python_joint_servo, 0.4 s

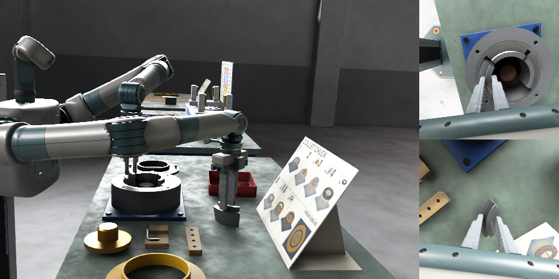R joints 100 16 -95 62 -80 92 -100, 748 -107 65, 0 0 -100, 57 82 0, 30. L joints 121 14 -98 119 117 -77 19, 420 -15 126, 0 1 -100, 98 18 0, 14. Torso joints 543. Base. Camera 756 -1365 520, -6 98 -20, 100 7 5
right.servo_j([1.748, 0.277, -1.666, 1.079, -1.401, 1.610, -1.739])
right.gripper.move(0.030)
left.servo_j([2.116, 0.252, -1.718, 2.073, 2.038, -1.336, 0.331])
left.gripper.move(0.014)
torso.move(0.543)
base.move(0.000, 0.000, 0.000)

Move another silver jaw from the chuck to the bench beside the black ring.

right.servo_j([1.793, 0.281, -1.651, 1.121, -1.371, 1.647, -1.654])
left.servo_j([2.225, 0.421, -1.696, 2.068, 2.165, -1.439, 0.367])
left.gripper.move(0.000)
